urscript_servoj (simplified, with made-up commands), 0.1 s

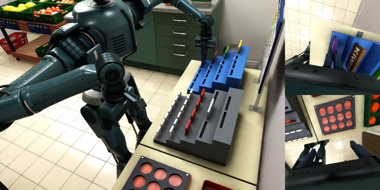R joints 137 89 -124 132 -80 100 -136, 299 -348 283, 0 0 -100, 0 -100 0, 110. L joints 74 88 -100 104 -97 65 -73, 345 473 84, 0 -1 -100, 100 -1 0, 7. Torso joints 474. Base. Camera 589 -691 756, -41 66 -63, 89 45 -10
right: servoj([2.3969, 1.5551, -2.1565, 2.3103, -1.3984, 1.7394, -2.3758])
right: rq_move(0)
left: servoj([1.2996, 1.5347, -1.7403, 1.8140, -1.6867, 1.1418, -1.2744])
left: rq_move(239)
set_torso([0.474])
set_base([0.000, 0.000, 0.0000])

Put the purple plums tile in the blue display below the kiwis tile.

right: servoj([2.3967, 1.5542, -2.1566, 2.3099, -1.3982, 1.7390, -2.3754])
left: servoj([1.2898, 1.5277, -1.7456, 1.8058, -1.6894, 1.1264, -1.2733])
left: rq_move(255)
